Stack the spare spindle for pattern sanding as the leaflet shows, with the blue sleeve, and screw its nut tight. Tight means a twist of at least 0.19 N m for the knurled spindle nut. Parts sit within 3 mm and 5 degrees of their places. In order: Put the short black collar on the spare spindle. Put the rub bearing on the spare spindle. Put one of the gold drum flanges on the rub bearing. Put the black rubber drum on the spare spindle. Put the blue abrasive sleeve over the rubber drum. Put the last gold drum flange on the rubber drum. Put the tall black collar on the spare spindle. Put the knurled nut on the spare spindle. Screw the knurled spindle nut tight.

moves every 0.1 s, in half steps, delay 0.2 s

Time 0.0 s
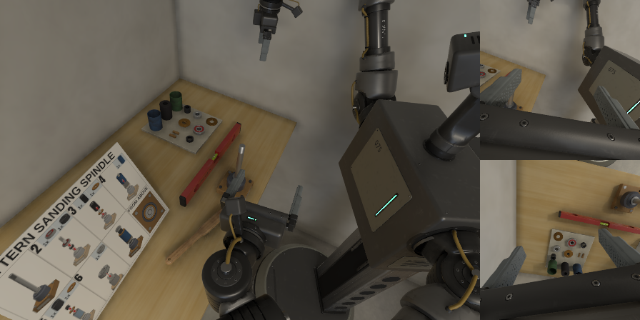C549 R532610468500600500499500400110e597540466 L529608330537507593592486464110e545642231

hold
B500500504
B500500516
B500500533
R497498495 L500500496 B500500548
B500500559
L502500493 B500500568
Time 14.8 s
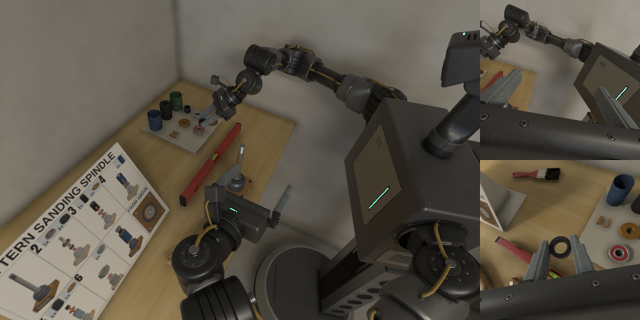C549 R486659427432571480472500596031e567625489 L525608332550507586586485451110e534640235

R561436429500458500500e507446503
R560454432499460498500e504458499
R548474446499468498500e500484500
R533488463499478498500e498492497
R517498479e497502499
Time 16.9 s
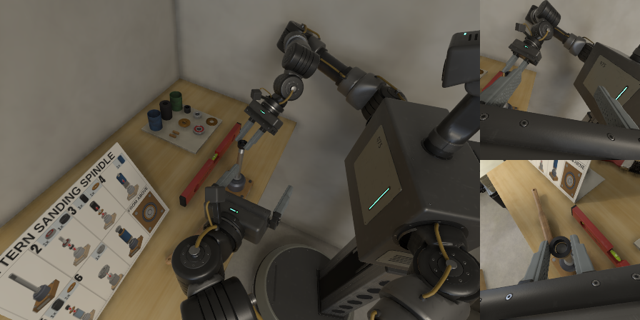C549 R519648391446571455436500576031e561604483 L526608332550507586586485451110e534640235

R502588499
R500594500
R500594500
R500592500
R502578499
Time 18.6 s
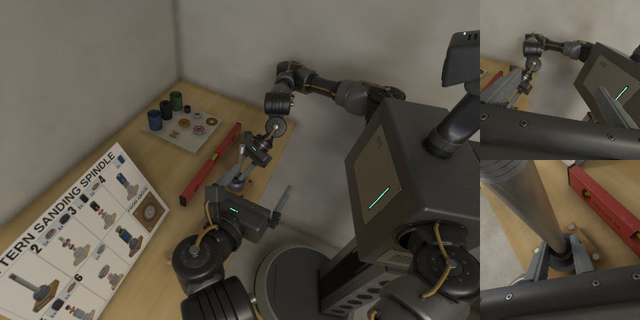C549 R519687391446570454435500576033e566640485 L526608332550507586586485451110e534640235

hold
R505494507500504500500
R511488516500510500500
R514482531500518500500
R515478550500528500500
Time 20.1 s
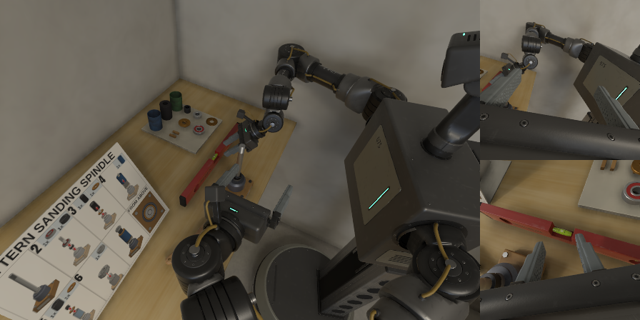C549 R507686423429571496495501600046e563625486 L525608332550507586586485451110e534640235

R446512573500542500500e482484481 Le498500501
R448514572499542498500e478482479
R447514575499538498509e480482482
R441510577502536499500e487488485 Le498500501
R438514583502530499519e492502496
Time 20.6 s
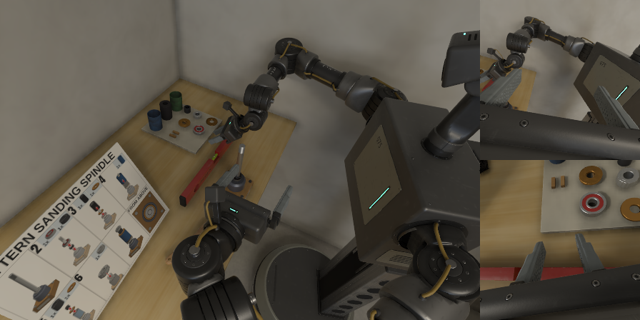C549 R494689441433572521531501595046e559618482 L526608332550507586586485451110e534640235

R433512587500526500500
R448514579500520500504
R466508560500516500500
R485504535500510500500
hold
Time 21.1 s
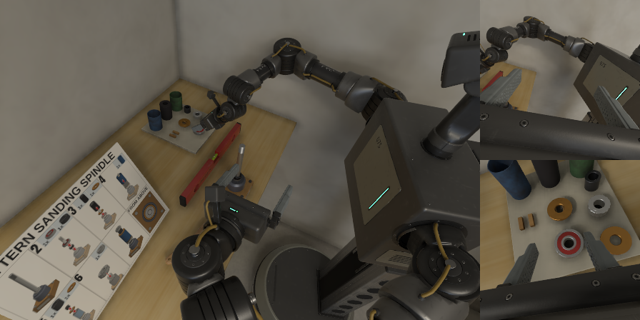C549 R479692461440572536552500585069e557618480 L525608332550507586586485451110e534640235

hold
R502500499
hold
hold
hold
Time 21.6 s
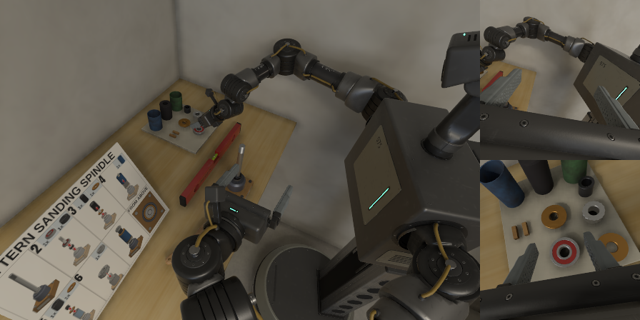C549 R478693464442572538555500584069e557619480 L526608332550507586586485451110e534640235

R500510500
R500522500
R500538500
R500546500
R500542500
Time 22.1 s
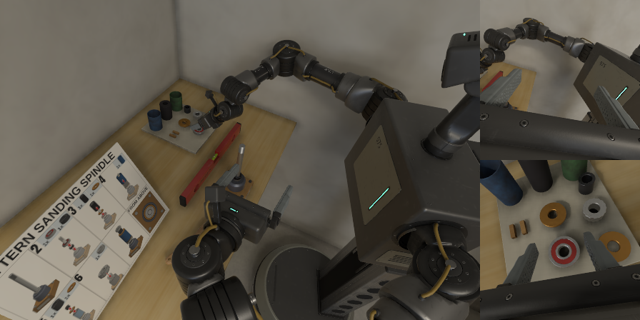C549 R478695464442572538555500584069e557620480 L526608332550507586586485451110e534640236

R500528500
R501512502
hold
hold
R502500499500500500469
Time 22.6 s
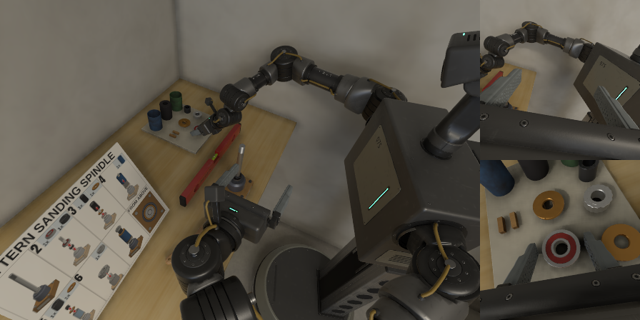C549 R478703465442572538555500584069e557625480 L525608332550507586586485451110e534640236

hold
hold
hold
hold
hold
hold
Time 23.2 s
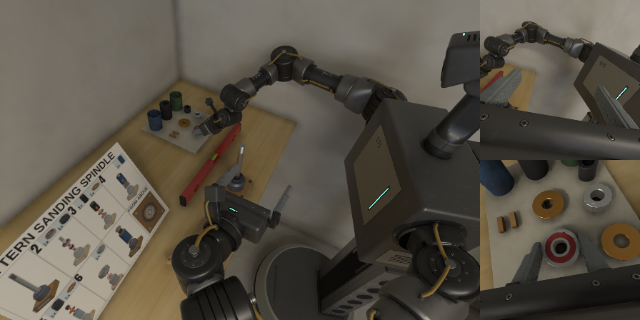C549 R478703464442572538555500584053e557625480 L525608332550507586586485451110e534640236

hold
R500486500
R501470497500496500500
R502448489500484500500
R509436477500472500500
R522424458500464500500
R533420441500462500500e530450530
R540422427500462500500e524446520
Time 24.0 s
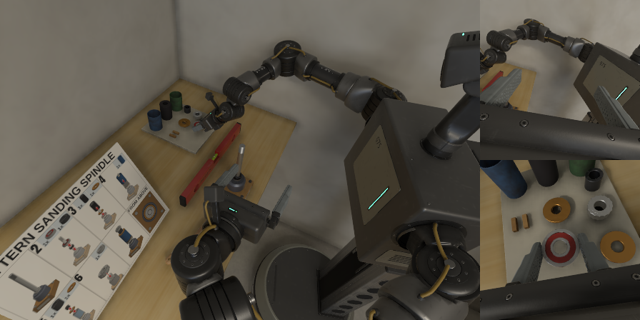C549 R478695462438572532546500589053e560620483 L525608332550507586586485451110e534640236

R543426417500464500500e518454512
R547430412500462500500e517462510
R548430414500460500500e515460507
R547430417499460498500
R548430414499460498500
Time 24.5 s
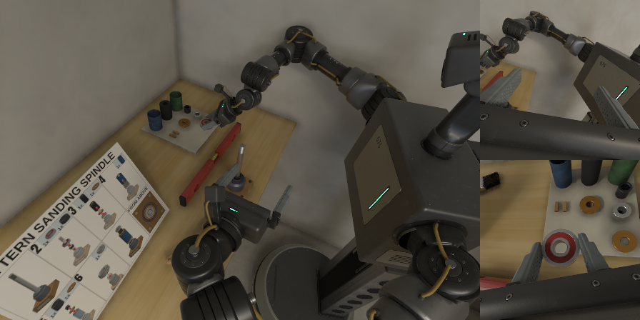C549 R488676444431572511515500599053e566608488 L525609332550507586586485451110e534640235

R548430414500460500500
R549430413500458500500
R549430413500458500500
R550432414499458498500
R551436412499460498500e500458486
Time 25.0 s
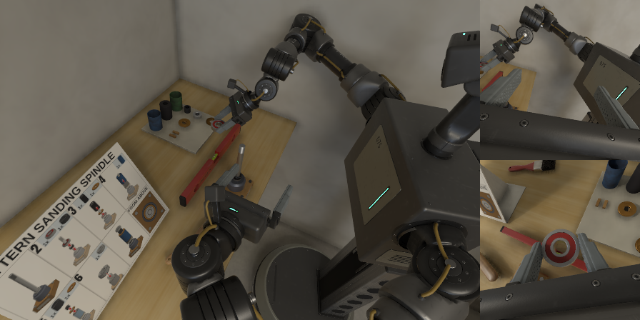C549 R500658423432572487481500598053e569598489 L525608332550507586586485451110e534640236

R554444409500460500500e496458481
R554462409500462500500e490468482
R550482417500464500500e485484481
R538496435499470498500e484496484
R525502459497480499500
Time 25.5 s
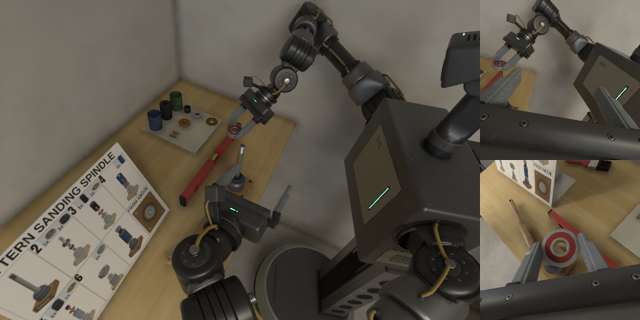C549 R513644401440572464448500586053e569588485 L525608332550507586586485451110e534640236

R514502478497490499500
hold
hold
hold
hold
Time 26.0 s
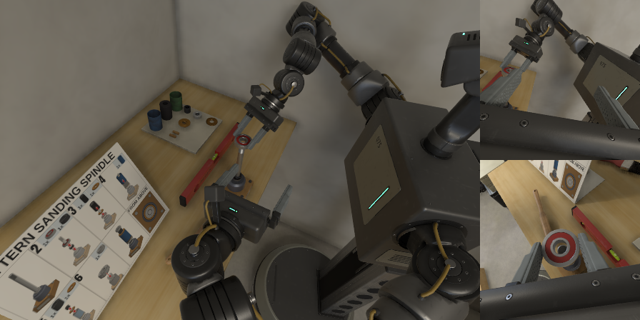C549 R519644391447572455436501576053e566588483 L525608332550507586586485451110e534640235

R499510503
R501518502
R501524502
R500528500
R500546500
R502564499
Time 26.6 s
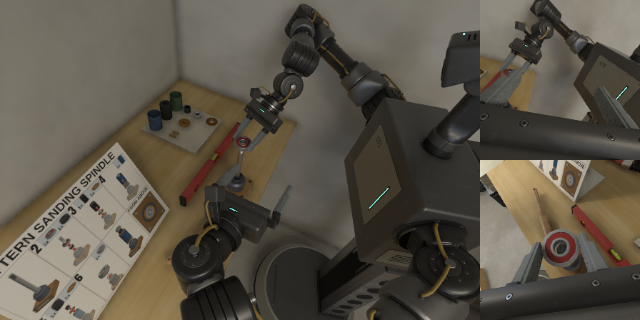C549 R519647391447572455436501577053e565590483 L525608332550507586586485451110e534640235

R500580500
R500588500e485572503
R501594502e488576503
R503592501
R503580501
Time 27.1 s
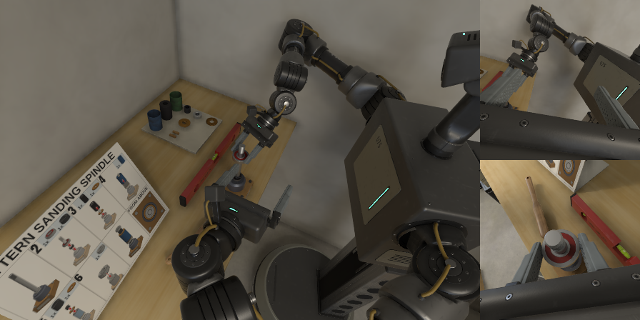C549 R519664391447572455436501576053e562604483 L525608332550507586586485451110e534640235

R501564502
R501542502
R502524499
R502510499
hold
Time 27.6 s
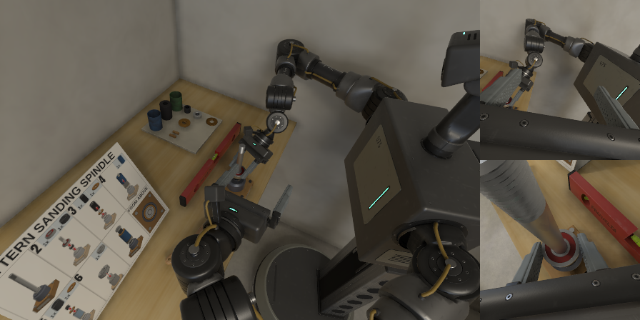C549 R519682391447572455436501577052e562621485 L525608332550507586586485451110e534640235

hold
R500500500502500499516
hold
hold
hold
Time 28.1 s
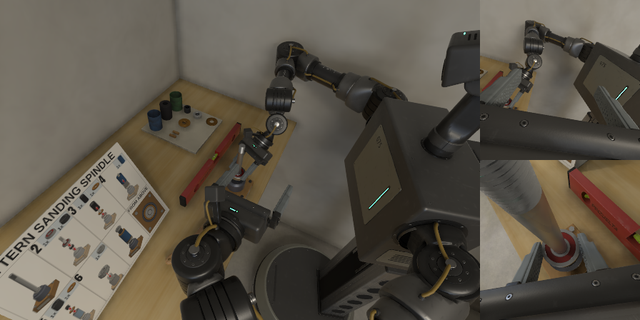C549 R519683391447572455436500577052e562622485 L525608332550507586586485451110e534640235

R500498500
R501484502
R504462502
R505430504
R508404504e508406502
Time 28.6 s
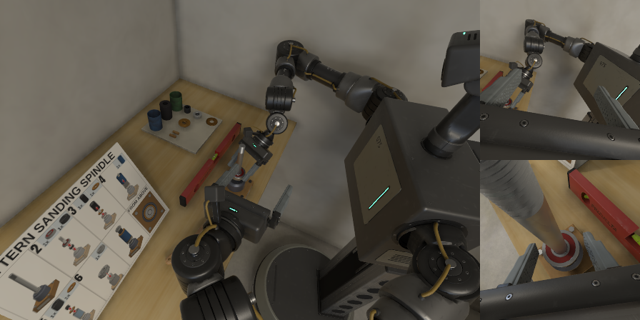C549 R519682392447572455436500577068e561621484 L525608332550507586586485451110e534640235

R509388506e513392498
R507382507500500500500e524396503
R501380512e533406506
R491390523500502500500
R463420545501514497500
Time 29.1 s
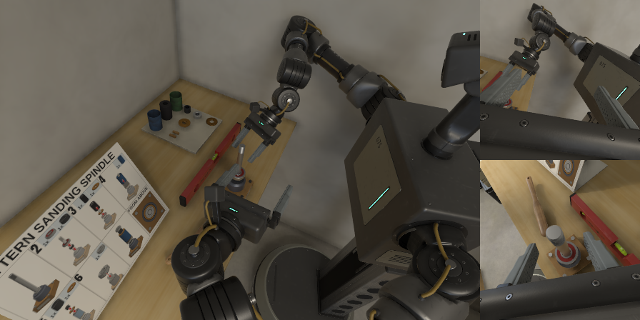C549 R521656393447572455436500577068e564600485 L525608332550507586586485451110e534640236

R437456567502526496500
R418492583502534496500
R416518589501534497500
R422540588501532497500e503526512
R427550589501530497500
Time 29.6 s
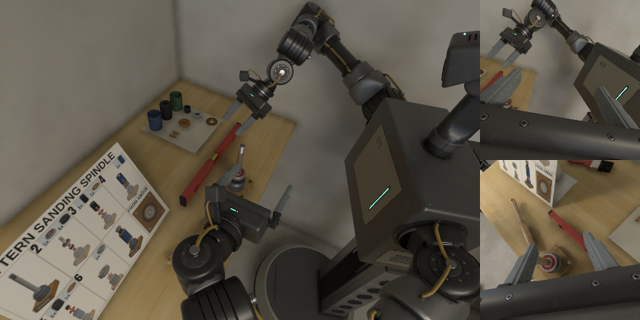C549 R508643408441573465450501587068e571590488 L525608332550507586586485451110e534640235

R435558588502530496500
R436562587502532496500
R437564585502532499500
R437566585502532499500
R436566587503530498500
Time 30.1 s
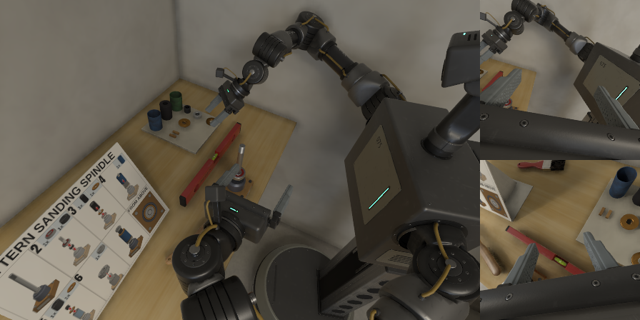C549 R491656430437576482475502597068e571598490 L526608332550507586586485451110e534640235

R438564586502530496500
R440564585501532497500
R440564585502532499500
R438566586502530499500e474530479
R440566582503526498500
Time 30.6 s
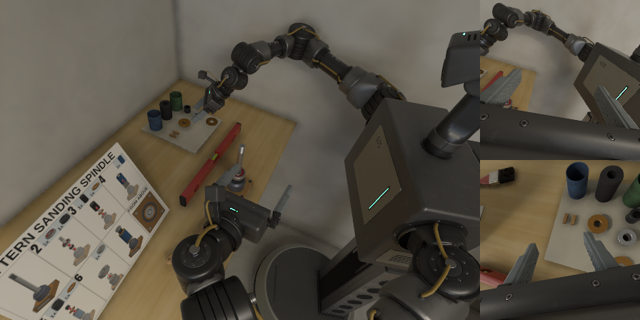C549 R475672451437578500502502600068e567607489 L525608332550507586586485451110e534640235

R443568580503528498500
R451568570502528499500
R467554547502524499500
R484536523502518499500
R497516507
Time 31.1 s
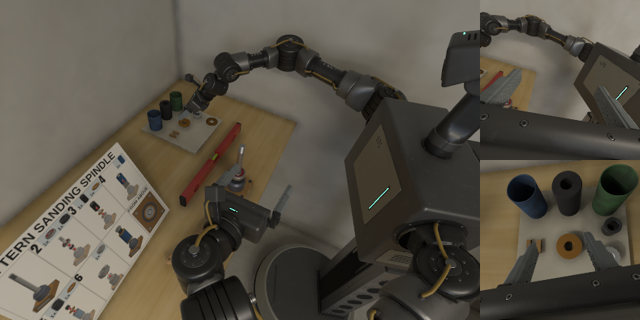C549 R461688471441579515526501597068e559616482 L525608332550507586586485451110e534640235

R501506502
hold
hold
hold
R499510498
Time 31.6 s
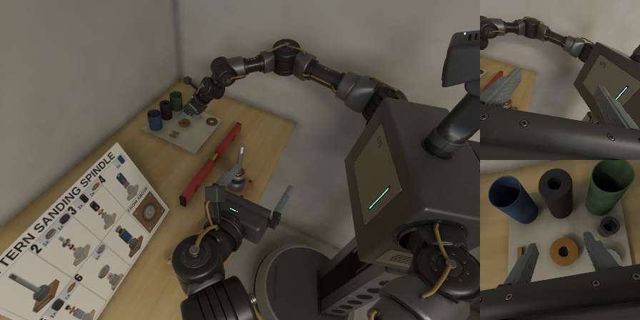C549 R460691473442579519531500595068e556619479 L526608332550507586586485451110e534640235

R501522497
R502538499
R501548502
R500542500
R500530500
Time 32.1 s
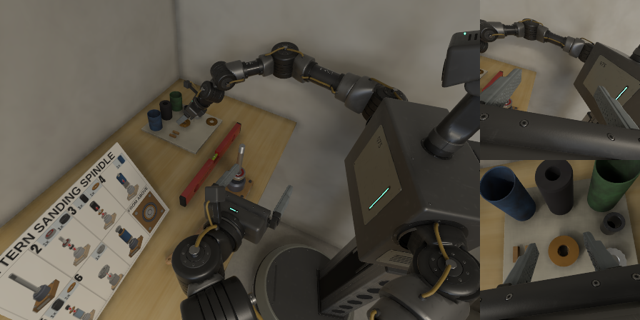C549 R460697473442579519531500595068e556621479 L526608332550507586586485451110e534640235

R499512498
R502504499
hold
R501498502500500500469
hold
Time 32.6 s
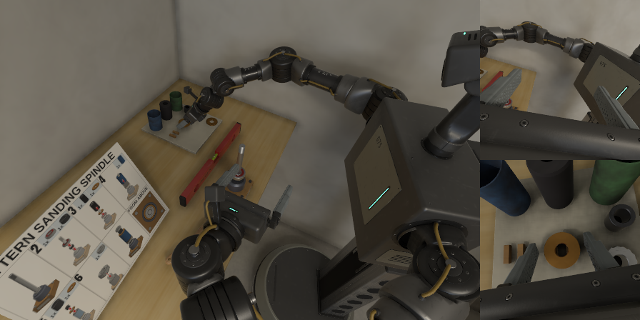C549 R460702473442579519531500595068e556625478 L525608332550507586586485451110e534640235

R500500500
hold
hold
hold
R500486500
R502470496500498500500
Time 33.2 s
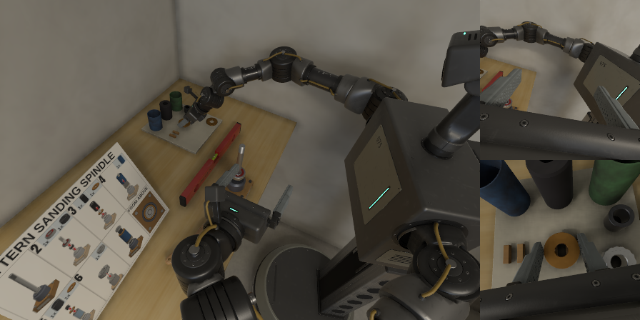C549 R460702473442579519531500595052e556625478 L525608332550507586586485451110e534640235

R509444484500486500500
R522428468500476500500
R537420451500472500500
R547426434500474500500
R553434422499474498500e529454524
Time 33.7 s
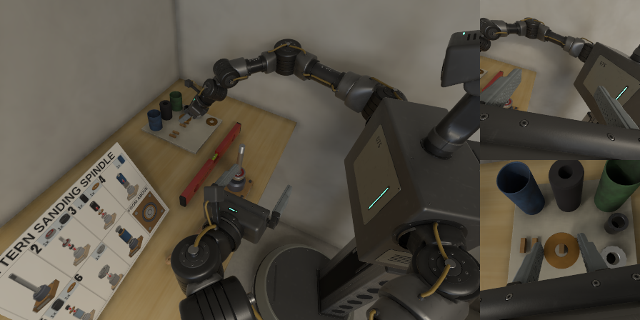C549 R463691469440579513521500598052e558619482 L525608332550507586586485451110e534640235

R557440417499472498500e522456519
R560442415499472498500
R559442416500472500500
R560444418500472500500
R562444417499472498500
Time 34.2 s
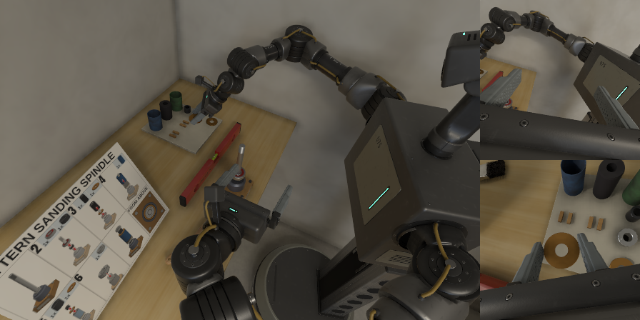C549 R476675449439579499498500600052e565609488 L525608332550507586586485451110e534640235

R560442415499470498500
R560444415500470500500
R560444415500472500500e502454489
R562444414499472498500e499452484
R560442415501472497500
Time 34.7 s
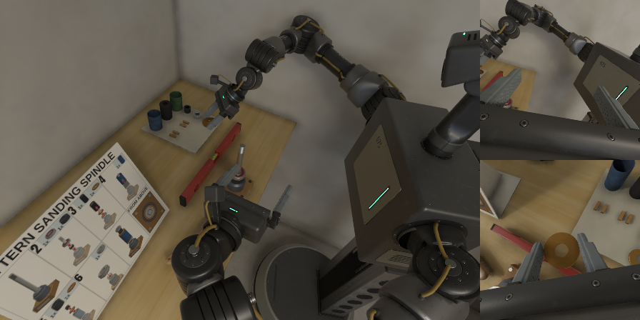C549 R491661428441579484473500596052e568601489 L525608332550507586586485451110e534640235

R560444415501472497500
R562448414500472500500
R565456412500472500500
R563470415500472500500
R559484420499474498500
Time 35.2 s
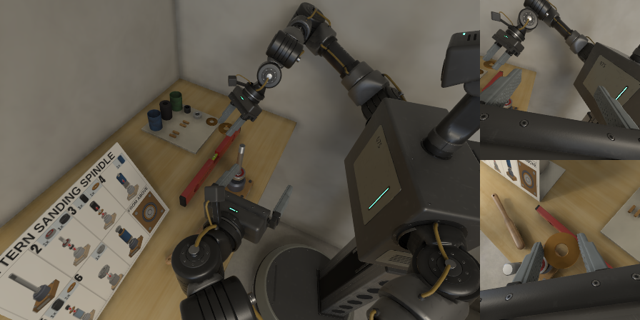C549 R507647407447579471451499587052e567589484 L525608332550507586586485451110e534640235

R545498438499478498500
R531504457499484498500
R517504479
hold
hold
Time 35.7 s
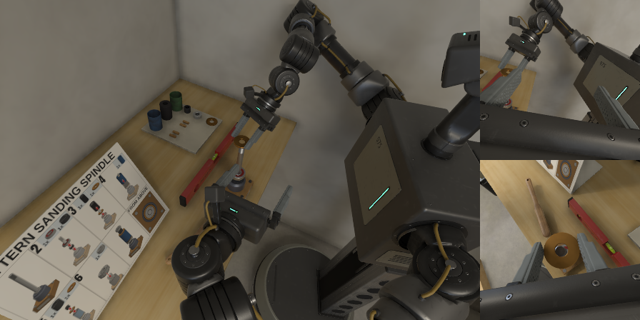C549 R518645391454580462436500577052e563585478 L525608332550507586586485451110e534640235

hold
hold
R500508500
R500516500
R500522500e496510501
R500526500e494514502
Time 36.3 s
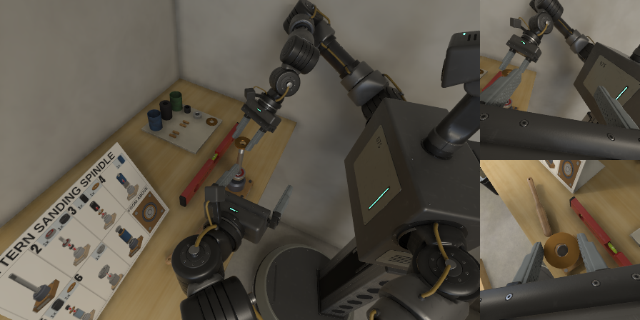C549 R518646391454580461436500577052e562585477 L525608332550507586586485451110e534640235

R500538500e491522501
R502552499
R500570500
R500582500
R502588499
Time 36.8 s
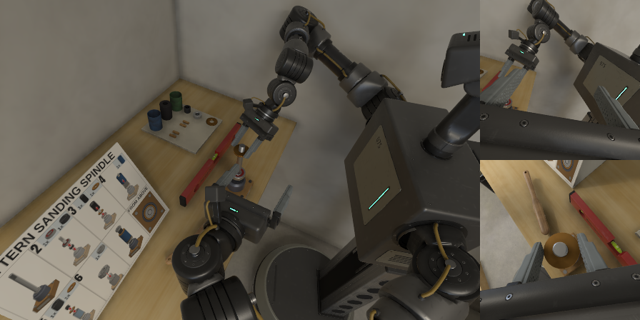C549 R518655391454580461436500577052e560590477 L526608332550507586586485451110e534640236

R502584499
R501574502
R501558502e496548505
R502540499e501530504
R502524499
